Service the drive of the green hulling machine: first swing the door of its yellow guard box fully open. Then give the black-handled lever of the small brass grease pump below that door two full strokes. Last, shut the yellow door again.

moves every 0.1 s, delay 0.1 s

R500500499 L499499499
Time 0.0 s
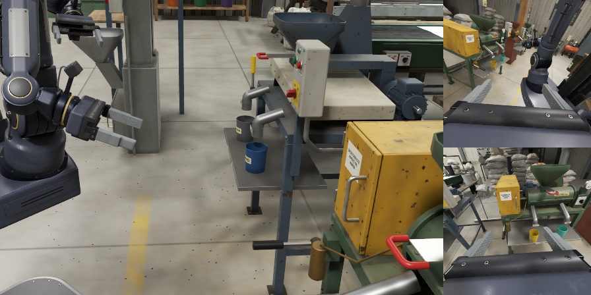C525 R463595470594535503505497400110e397513514 L399578600538531413411485456110e317525614

R507502500499498501500
R518504502496496503460
R532508503493493505460 L500500499
R544511505491492506460
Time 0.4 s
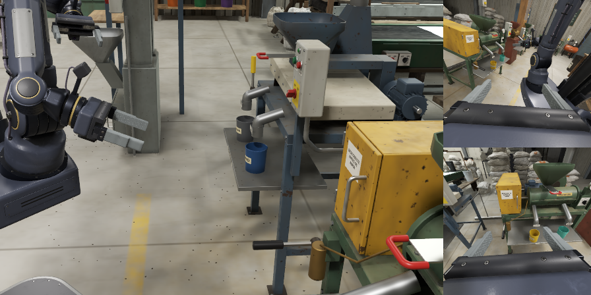C525 R470597471592539506511492401109e397513511 L399578600538531413411485456110e317525614

R551513505491492507500
R553513505491494507460
R553513505491497507469
R553514505492499507500
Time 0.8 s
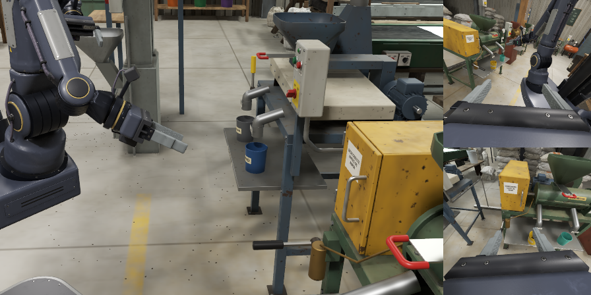C525 R491603473587549509521481404051e404513500 L399578599538531413411485456110e317525614

R552514503493501507500
R552514502494502507500
R551515502496504507500
R551515503498506508500
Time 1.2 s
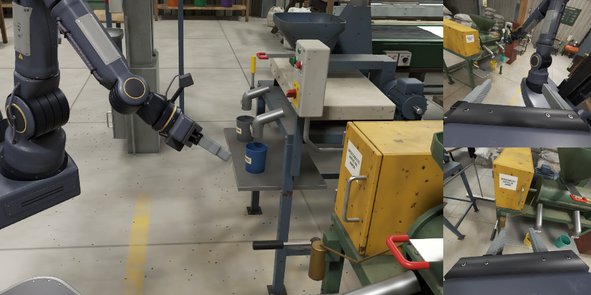C525 R513609474581558503521475405049e416516490 L399578599538531413411485456110e317525614

R552516502500507509500
R552516502501508509500
R550517501502509508500
R550517501504510509500
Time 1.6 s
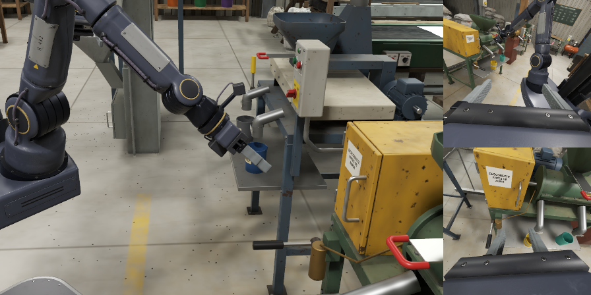C525 R537618476572569494512480403049e433524481 L399578600538531413411485456110e317525614

R550518499507510510500
R548519499509510510500
R547521500511510509500
R544522501511510508500
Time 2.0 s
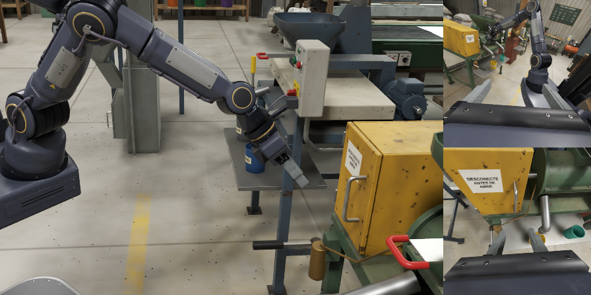C525 R557626476561579495500494400049e450540470 L400578599538531413411485456110e317525614

R542523500509508506500
R540522500
R534519499501501500500
R530516499500500499460
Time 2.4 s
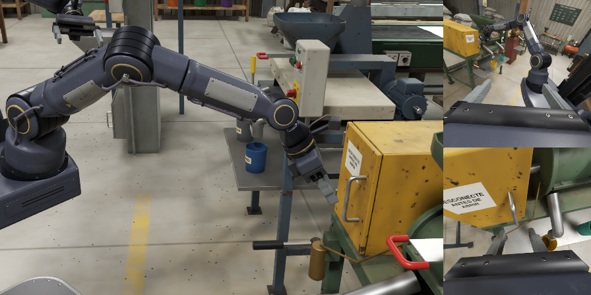C525 R571634476557582498495500400049e464559469 L400578599538532413411485456110e317525614

R523512498500500499460
R516509498499500499460
R508504499499500499460
R503501500500500499468
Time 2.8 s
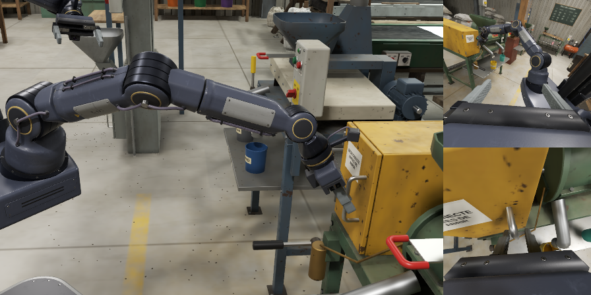C525 R579639475557582497495500400018e470568471 L400578599538531413411485456110e317525614

hold
hold
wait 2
R492499500500503500500
R484499502500505500500
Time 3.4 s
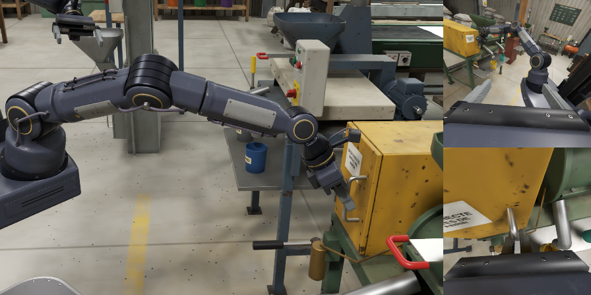C525 R579639475557582497495500400009e470567471 L400578599538531413411485456110e317525614

R471500507500509500500
R461500512500512500500
R456500520500514501500
R456500526500515501500
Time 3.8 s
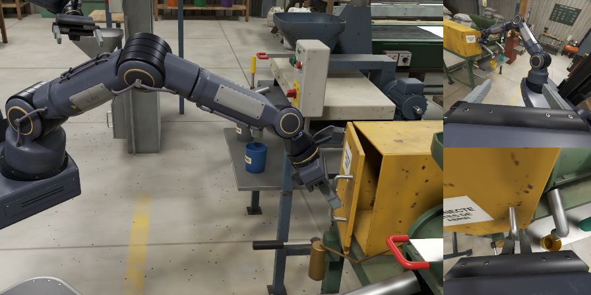C525 R565639479557581487478500403010e464552477 L399578599538531413411485456110e317525614

R458500533500516501500
R461500539500517501500
R467500544500517501500
R474500547500516501500
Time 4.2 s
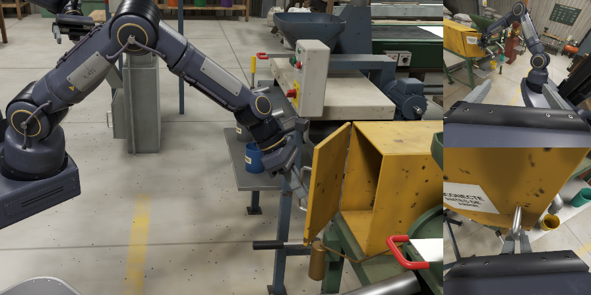C525 R551639491553582476458501409009e460541492 L399578599538531413411485456110e317525614

R482500550500516501500
R488500553500516501500
R496500553500516501500
R503500552500516501500
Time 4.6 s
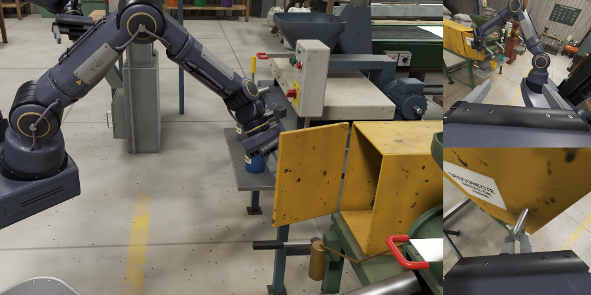C525 R543639511545582465438501422009e463543505 L399578599538531413411485456110e317525614

R509500546499514501500
R511500537499512500500
R511500526499509500500
R508500517500506501520
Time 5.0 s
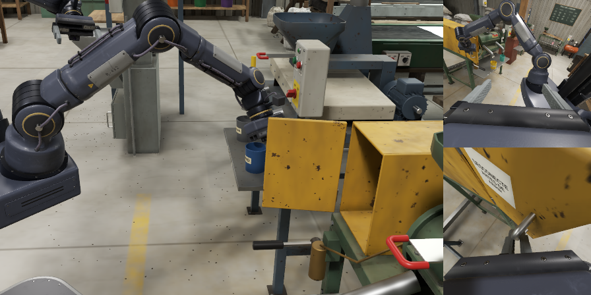C525 R547639530537582456423501437010e469552517 L399578600538531413411485456110e317525614

R505500508500503501500
R503500503
R502500502
hold
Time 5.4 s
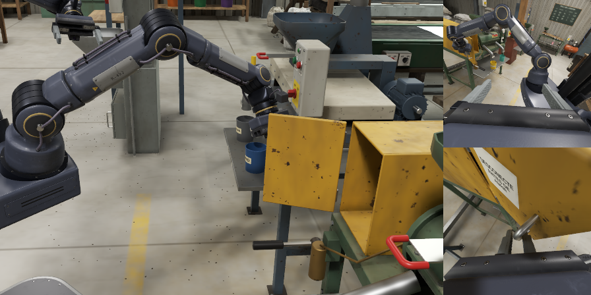C525 R549639532535582455421500439030e470555519 L400578599538531413411485456110e317525614

hold
hold
hold
R499499500
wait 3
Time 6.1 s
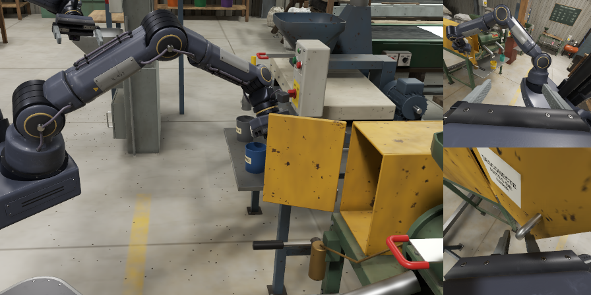C525 R548639532535582455421500439030e470555519 L399578599538531413411485456110e317525614

hold
R498498499
hold
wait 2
R490498505
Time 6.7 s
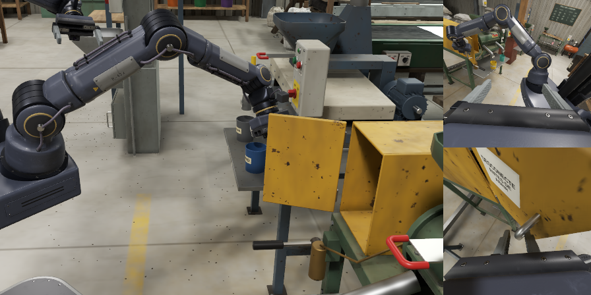C525 R548639532535582455421500439030e470554519 L399578599538531413411485456110e317525614

R479498511
R465500512500496500500
R457504506501492500500
R458507495502487500500
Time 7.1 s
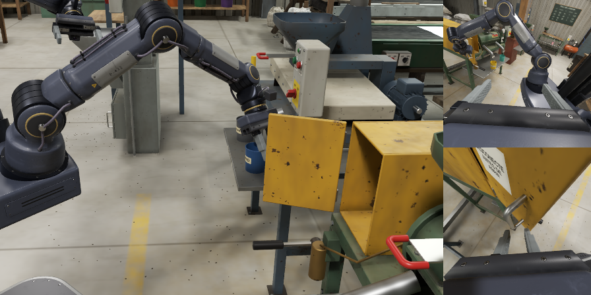C525 R536640536538582457424500435030e465547518 L400578600538531413411485456110e317525614

R463510484503483500531
R470513474503481501500
R476515470503481501500
R484516467503481501500
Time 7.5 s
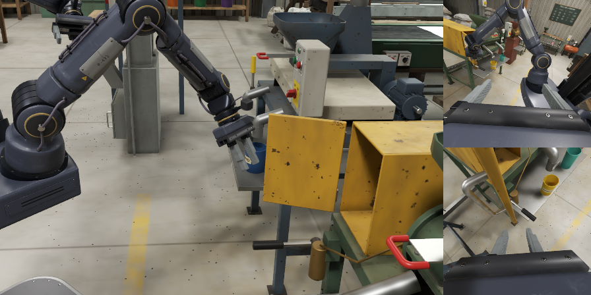C525 R523646525548584473446503416059e458537508 L399578599538531413411485456110e317525614

R489518465503481500500
R495520464503481500500
R499523466503481500500e504505477
R505525469503482501500e510512474
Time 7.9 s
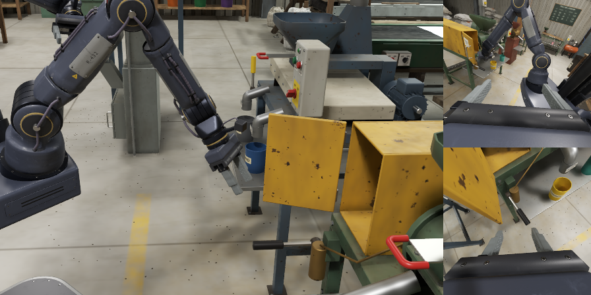C525 R521654511552585490470507405061e457536499 L399578600538531413411485456110e317525614

R508528472503481501500
R513531477503480500500
R516534483503481500500
R518535491503482500500
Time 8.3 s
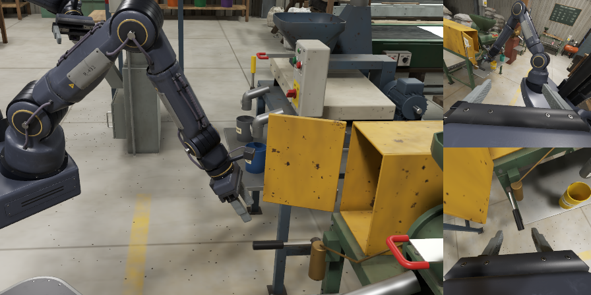C525 R527668503551585507496511401061e463547484 L399578599538531413411485456110e317525614

R520537497502483499500
R521538501501489499500
R521538505
R519533508
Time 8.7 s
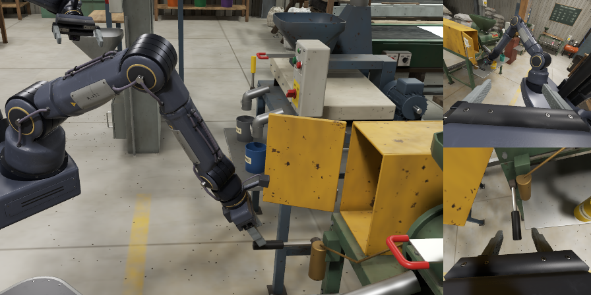C525 R535682503550585515509512401061e470564476 L400578599538532413411485456110e317525614

R515526507500500499460
R510519505500500499460
R507513503500500499460
R504505502
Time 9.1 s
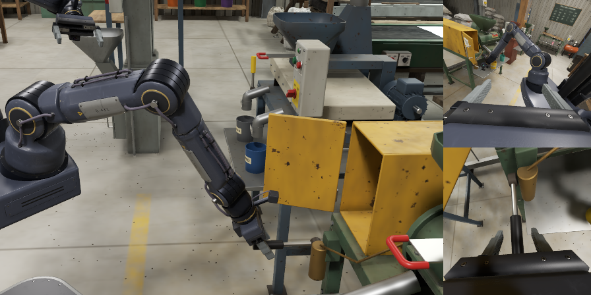C525 R540691505551585515509512401045e475574478 L400578599538531413411485456110e317525614

R501501501500500500460
R499498500500500500469
hold
R499498500
hold
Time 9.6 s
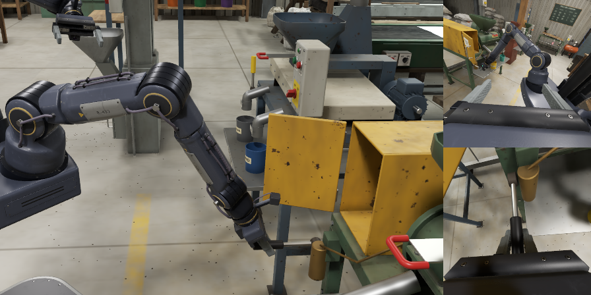C525 R540692505551585515509512401023e475574478 L400578599538531413411485456110e317525614

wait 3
R499497500
hold
hold
R500508501500499498500
R503520501501498495500
R508533501501497492500
R514540502500496491500
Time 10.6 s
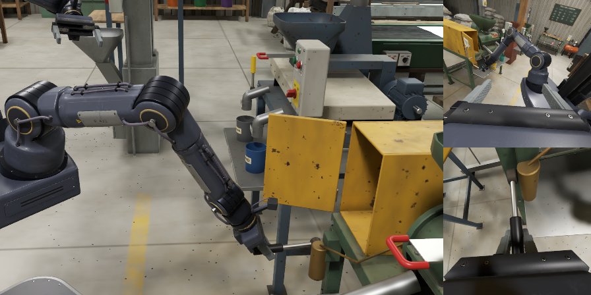C525 R541699506556581517512513402023e474586470 L399578599538531413411485456110e317525614

R520539502499496490500
R521533502498497491500
R516521501498498494500
R510511501
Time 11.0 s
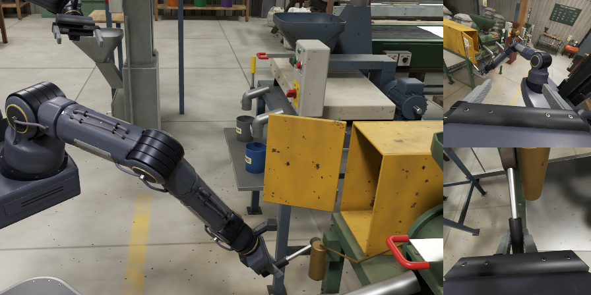C525 R548712506565574518517510402023e471608465 L400578599538531413411485456110e317525614

R502501500
R495493500500500502500e505485505
R487480499500501505500e507465506
R480468498500502508500e507447509 Le500500499
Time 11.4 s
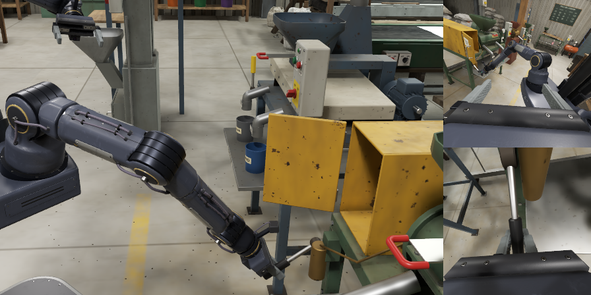C525 R547710506562576519516511402023e473602466 L400578599538531413411485456110e317525614

R481460498500503509500
R485458498499503509500
R491467499499502507500
R495476499498502504500
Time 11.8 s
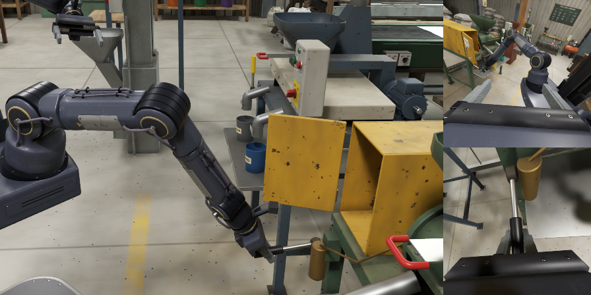C525 R541694506551584516509513401023e475578475 L400578599538531413411485456110e317525614

hold
R498499500499499499500
R499511500500498497500
R502522500500497494500
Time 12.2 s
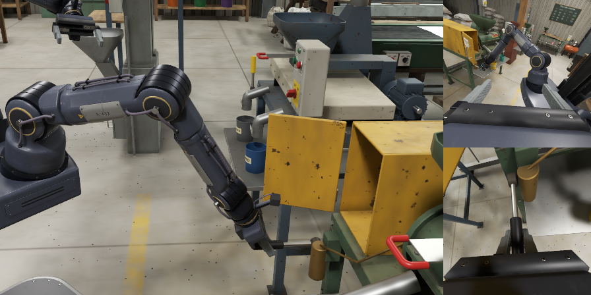C525 R541694506553584516510513401023e475578475 L399578599538531413411485456110e317525614

R507533501500496493500
R513537502499496492500
R518537502499496491500
R520530502499497492500
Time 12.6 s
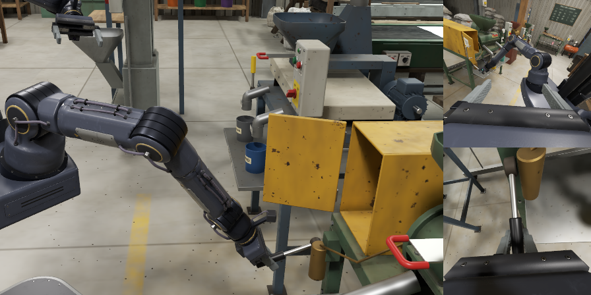C525 R546709506563576518515511402023e473600466 L399578599538531413411485456110e317525614

R516521501499497494500
R509510501
R501501500
R495493499500500502500
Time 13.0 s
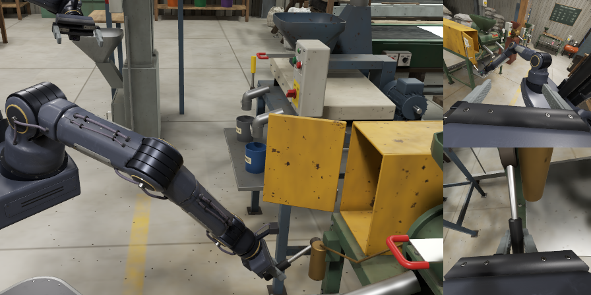C525 R549713506565574519517510402023e471609465 L400578600538531413411485456110e317525614

R487480499500501506500
R480468498500503508500
R480458498499503509500
R485458498500503509500
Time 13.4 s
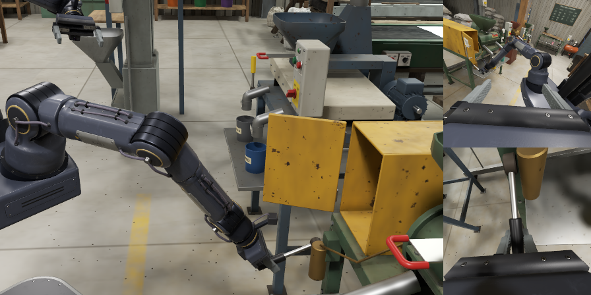C525 R543702506557580517513512402023e474590469 L400578599538531413411485456110e317525614

R490467499499502507500
R495480499499501504537
R496489499
R497493499499500500500
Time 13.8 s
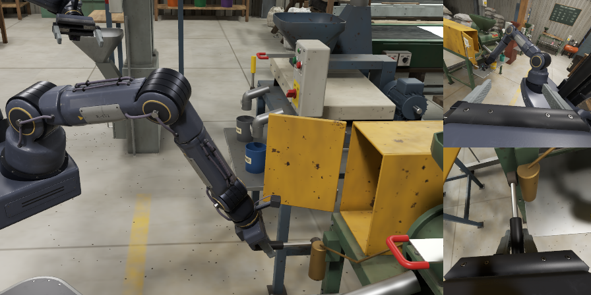C525 R541693506551585516509514401025e475576477 L400578599538531413411485456110e317525614

hold
hold
hold
hold
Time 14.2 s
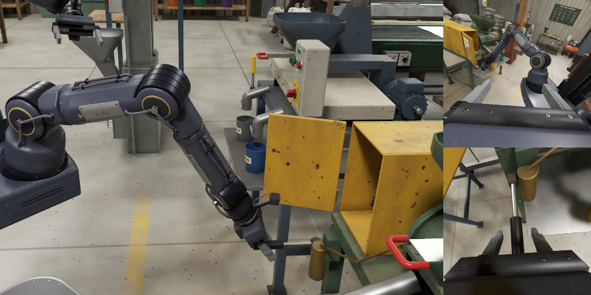C525 R540692506551585516509513401060e475575477 L400578599538531413411485456110e317525614

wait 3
R499499500
hold
R499500500
hold
R499499500
hold
R498497500
R493488498
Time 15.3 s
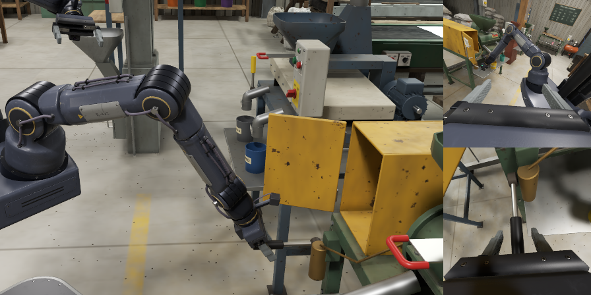C525 R540692506551585516509513401060e475575477 L400578599538531413411485456110e317525614

R488476495
R480462492
R475454493500501501500
R475453495499507501500e479449513
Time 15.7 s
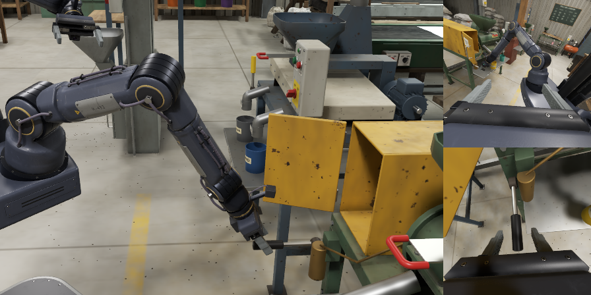C525 R534681503551585515509512401060e468562474 L400578599538531413411485456110e317525614

R477457500498513500469e482452528
R479460506497518500500
R481463512497520500500
R484465519497520500500
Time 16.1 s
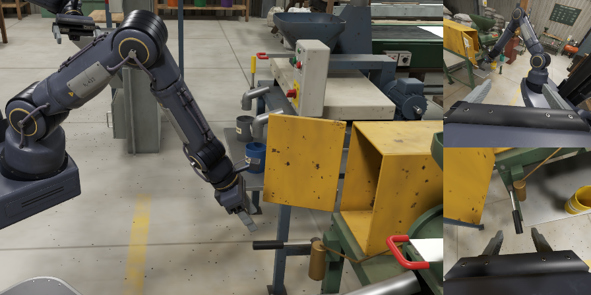C525 R525663505553585501487509401060e461543488 L400578599538531413411485456110e317525614

R486467524497520499500
R491471529497521499500
R495475532497521500500
R500478535497520501500
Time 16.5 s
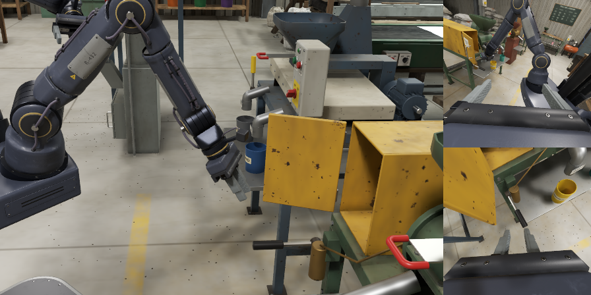C525 R521652514552584485462507408029e456535504 L399578599538531413411485456110e317525614

R505480535497520501500
R510482535497520500500
R516483533497520500500
R524484528497520500500
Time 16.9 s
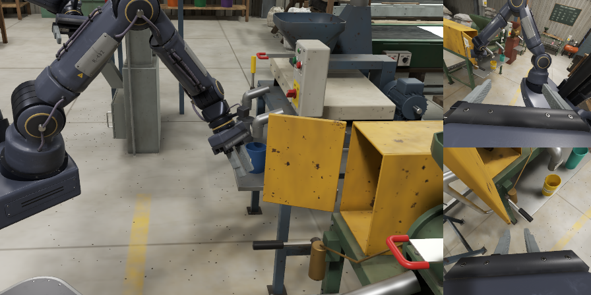C525 R524644529544584468438503422029e459538514 L399578599538531413411485456110e317525614

R530487521497519500500
R535490512498514499500
R536493502499508499500
R533495493
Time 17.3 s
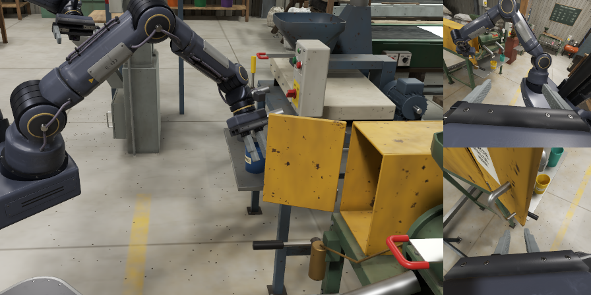C525 R537639536535582456422500438029e466549522 L400578600538531413411485456110e317525614

R525497489500500499471
R517499488
R511499490
R505500495
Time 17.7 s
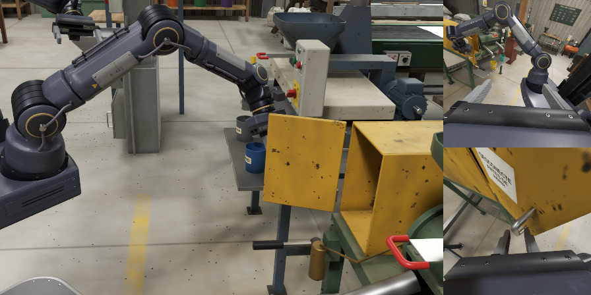C525 R547639532535582455421500439028e469553521 L399578599538531413411485456110e317525614

hold
R501499501500499500500
hold
hold
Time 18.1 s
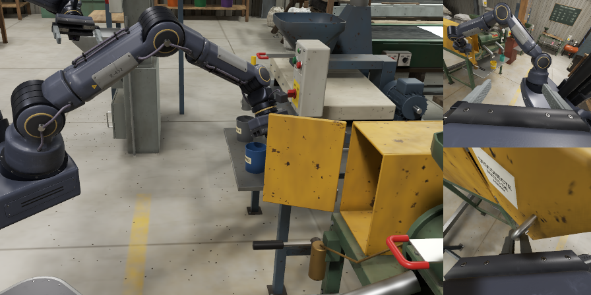C525 R547639531535582455421501439009e469553521 L399578599538531413411485456110e317525614

hold
R496499489499495500500
R491499476499491500500
R489499458499487501500
R491499448499484501500
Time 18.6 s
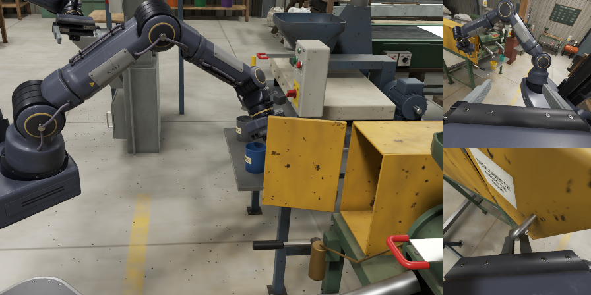C525 R545639524540582459428501430009e466546514 L399578600538531413411485456110e317525614

R498499443499482501500
R505499444499483500500
R514499446499482500500
R520499448499482500500
